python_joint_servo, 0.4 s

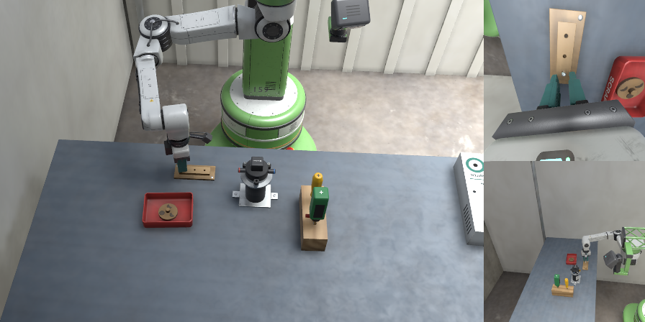R joints 88 85 -99 100 -96 82 -92, 691 -271 904, 0 0 -100, 97 25 0, 21. Torso joints 414. Base. Camera 1807 -57 2344, -62 -1 -78, -4 100 2
arm.servo_j([1.539, 1.488, -1.729, 1.740, -1.676, 1.427, -1.614])
arm.gripper.move(0.021)
torso.move(0.414)
base.move(0.000, 0.000, 0.000)

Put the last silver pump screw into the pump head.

arm.servo_j([1.538, 1.470, -1.731, 1.735, -1.697, 1.428, -1.613])
torso.move(0.413)
